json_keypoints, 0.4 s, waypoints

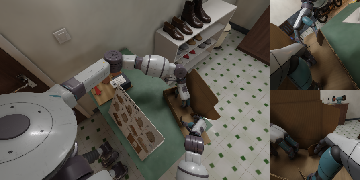R 716 -197 843, 19 55 -82, 95 -33 0, 73, tips 20 12 153, 29 106 155, 6 105 154. L 787 -48 823, 0 -1 -100, 22 97 -1, 68, tips 21 -13 153, 30 -102 155, 6 -103 155. Base. Camera 308 -216 1735, 26 44 -86, 79 -61 -7
{"right": {"points": [693.7, -262.8, 941.6, 672.1, -182.2, 843.6, 759.9, -212.5, 843.3], "thumb": [20.1, 12.2, 153.0], "index": [29.3, 106.4, 154.6], "middle": [5.8, 104.6, 154.5]}, "left": {"points": [786.4, -47.1, 943.1, 796.7, -4.8, 822.9, 777.0, -91.0, 823.4], "thumb": [21.2, -13.4, 153.4], "index": [29.6, -101.9, 155.1], "middle": [5.7, -102.6, 154.8]}, "base": [0.0, 0.0, 0.000]}

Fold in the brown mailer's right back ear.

{"right": {"points": [706.2, -243.6, 940.2, 674.6, -159.6, 842.4, 781.8, -196.5, 841.8], "thumb": [22.4, 2.9, 153.1], "index": [30.2, 114.7, 154.7], "middle": [5.7, 109.4, 154.5]}, "left": {"points": [786.7, -45.7, 925.9, 796.8, -3.0, 806.0, 777.1, -87.9, 805.8], "thumb": [21.4, -14.1, 153.3], "index": [29.2, -102.0, 155.4], "middle": [6.7, -101.6, 154.8]}, "base": [0.0, 0.1, 0.000]}
